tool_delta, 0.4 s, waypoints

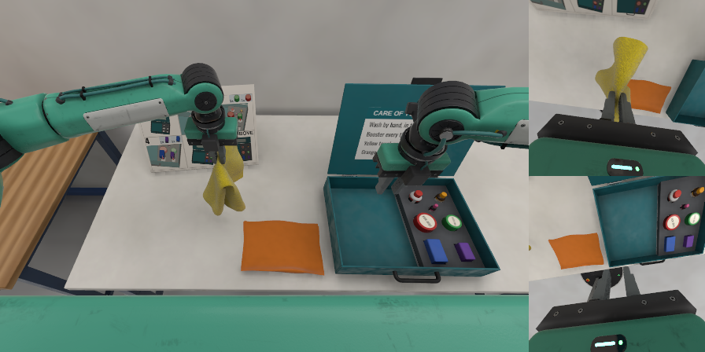R 272 454 291, 1 100 1, 100 -1 1, 24. L -114 498 407, 1 100 0, 100 -1 -1, 8. Base. Head 0 54. Camera 786, 0 82 58, 100 -1 0

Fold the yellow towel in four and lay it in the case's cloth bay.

R498505501501500500500 L499505499501500501497 B481420500
